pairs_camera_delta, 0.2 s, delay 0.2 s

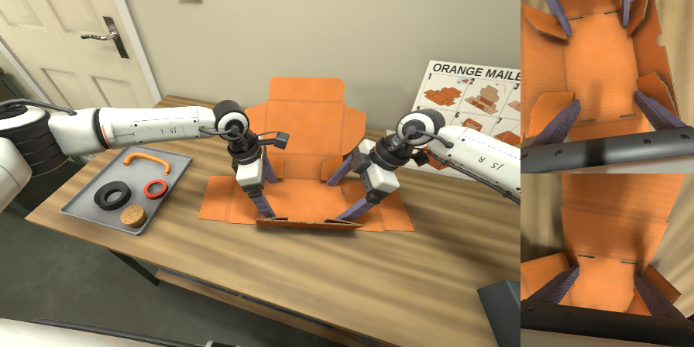R 203 72 576, -34 61 72, -6 75 -66, 114. L 31 65 583, 34 64 69, -6 75 -66, 113. Base. Head 9 49. Camera 1298, 0 -66 -75

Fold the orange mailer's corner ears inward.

R: position x=+24 y=-2 z=-6 rotation rx=+0.0 ry=-0.1 rz=+0.0 grip=+1 | L: position x=+0 y=+7 z=+7 rotation rx=-0.2 ry=-0.1 rz=+0.2 grip=+1 | base forward=+0 left=+0 turn_left=+0.0 | head pan=-0.1 tilt=-0.1
